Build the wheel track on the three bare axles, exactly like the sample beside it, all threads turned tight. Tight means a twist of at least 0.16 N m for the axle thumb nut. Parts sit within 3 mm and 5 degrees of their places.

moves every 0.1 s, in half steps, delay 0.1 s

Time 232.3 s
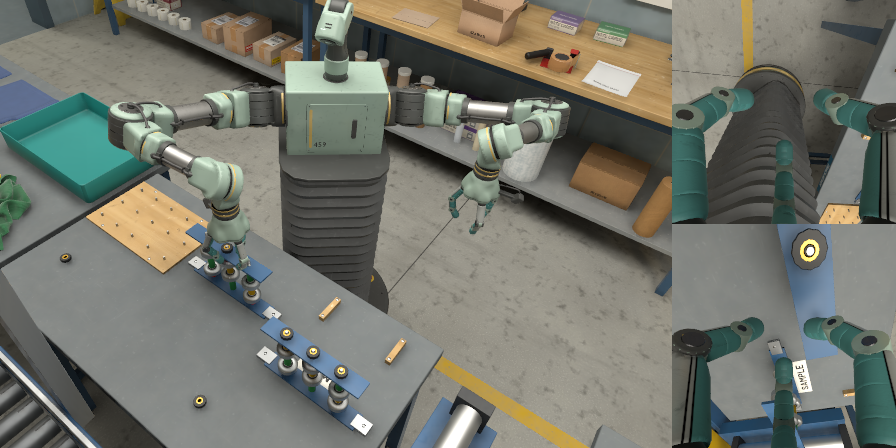C545 R446736452501600499598500520041t500471646i524515646m475514646e391672493 L597727482500600500498500400059t500537646i533481646m467481647e647680531

R371510542501440502500
R373512541501440502500e437522590
R373516541500438500500e442528592
R373520541501438502500e449536589
R375526540501438502500
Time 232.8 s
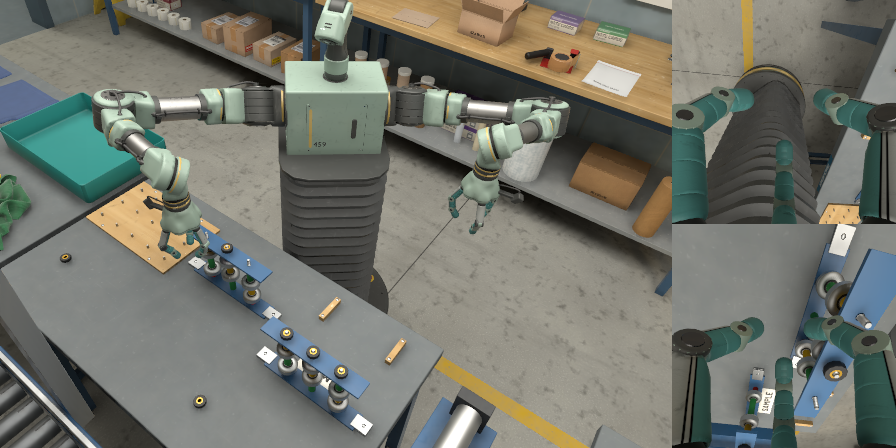C545 R417739461501600500579499561041t500471646i524515646m475514646e374677514 L597727482500600500498500400059t500537646i533481646m467481647e647680531

R377532539501438502500
R377536539498438501500
R380538540498438501500
R380540540499440503500
R380540540501440502500
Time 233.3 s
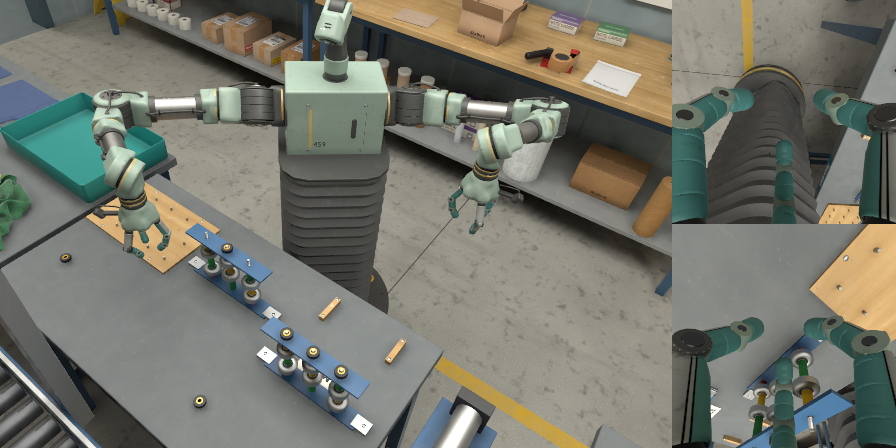C545 R389747469501600499542500591041t500471646i524515647m475514646e365689534 L597727482500600500498500400059t500537646i533481646m467481647e647680531

R380540540501442502500
R380540540501442502500
R380540540499442503500
R380540540499444503500
R380538540498446501500
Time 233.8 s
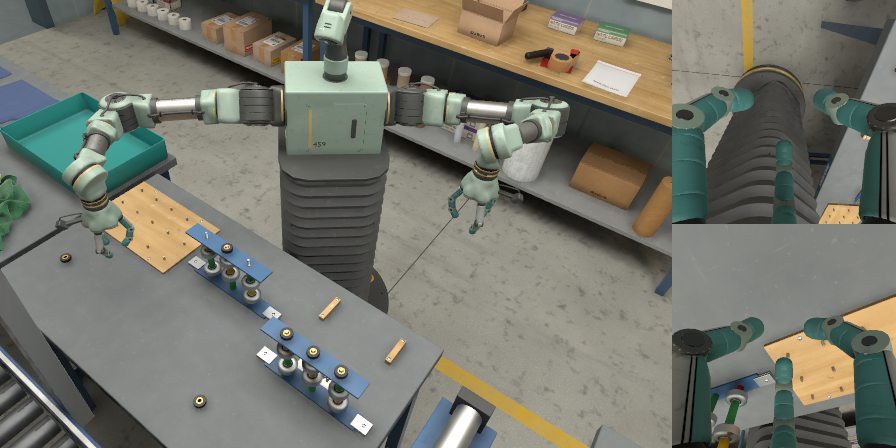C545 R362757478501600500499500600041t500471646i524515647m475514646e363699547 L597727482500600500498500400059t500537646i533481646m467481647e647680531

R381540539501448502500
R380538538499450503500
R381540539499452503500
R383542539498454501500
R391544537500458500500
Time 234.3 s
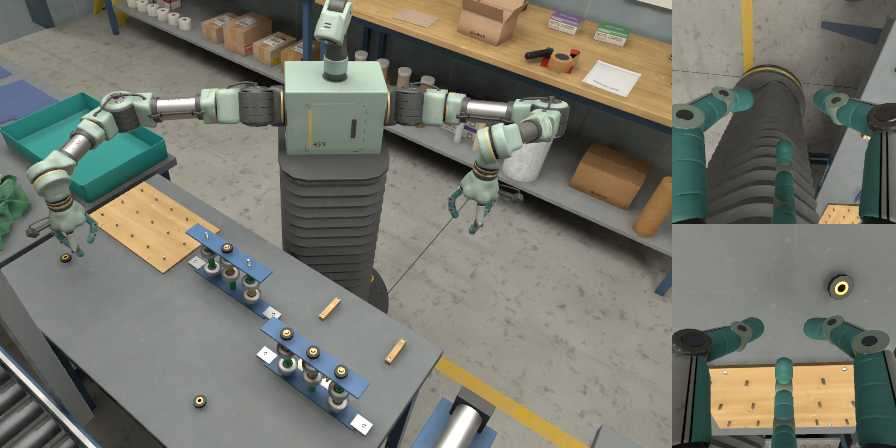C545 R335767486501600500462500592041t500471646i524515647m475514646e363700550 L597727482500600500498500400059t500537646i533481646m467481647e647680531

R414544528501466502500
R441538520499478503500
R470524512499488503500
hold
hold
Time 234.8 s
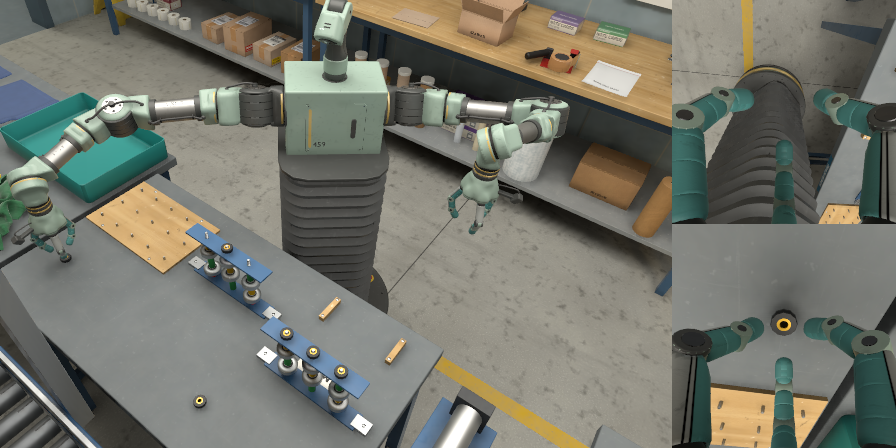C545 R319776491501600500444500583041t500471646i524515647m475514646e364698542 L597727482500600500498500400059t500537646i533481646m467481647e647680531

hold
hold
R503498501
hold
hold
hold
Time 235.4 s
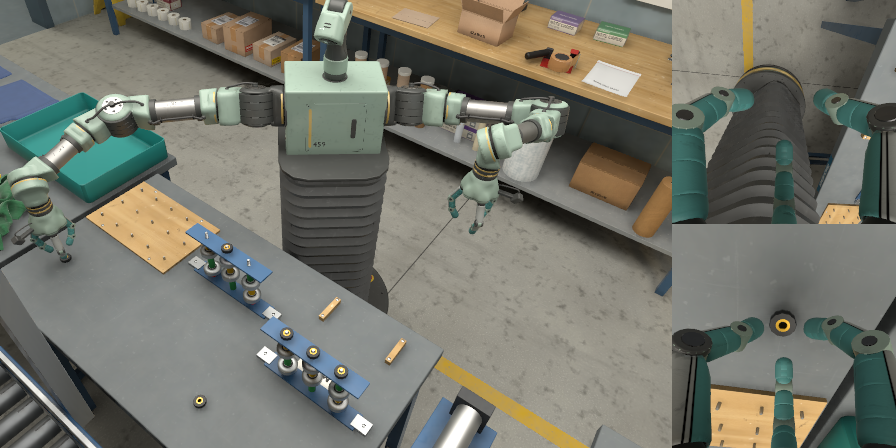C545 R319776491500600500444500583041t500471646i524515647m475514646e364698541 L597727482500600500498500400059t500537646i533481646m467481647e647680531

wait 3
R503512501
R504530503500498500500t500503500i497498500m503498500
R504544503500496500500t500504500i496497500m504498500
R504544503t500504500m504498500
R503528501t500504500i496497500m504498500e505508487
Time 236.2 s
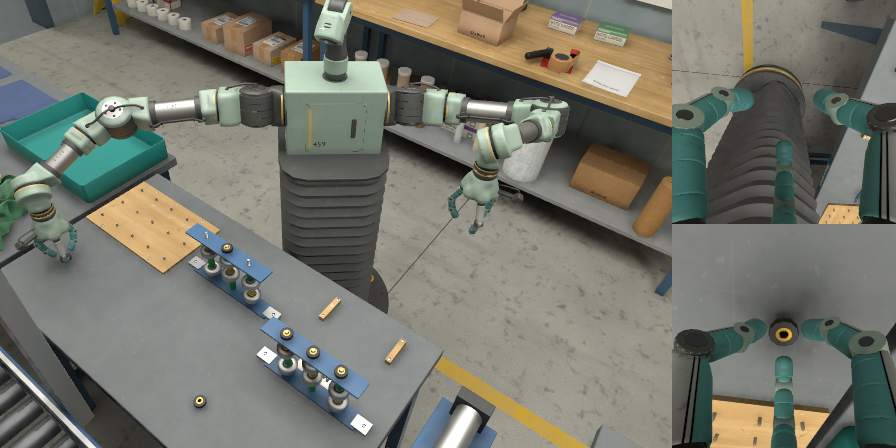C545 R319782491500600500443500582035t500474646i522513647m478513646e364698539 L597727482500600500498500400059t500537646i533481646m467481647e647680531

R503512501t500504500i496497500m504498500
R501500502498500501500t500504500i496498500m504498500
Rt500504500i496498500m504498500
R504496503t500502500i499500500m500499500
Rt500502499i496497498m504497498
